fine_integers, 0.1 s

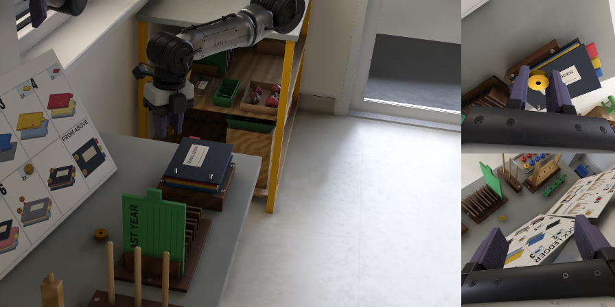R 434 -201 417, 71 42 -57, 68 -61 40, 94. L 242 31 124, 0 -1 -100, -70 71 0, 27. Base. Camera 1425 349 794, -85 -13 -51, -19 98 7
43403,-20069,41684,-24070,-13786,-14531,9400,24202,3106,12351,11885,-29023,104,2658,0,0,0

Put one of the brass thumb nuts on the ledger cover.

43423,-20065,41691,-24075,-13787,-14534,9400,26892,7054,12625,17108,-26334,-22,0,-13,1,0
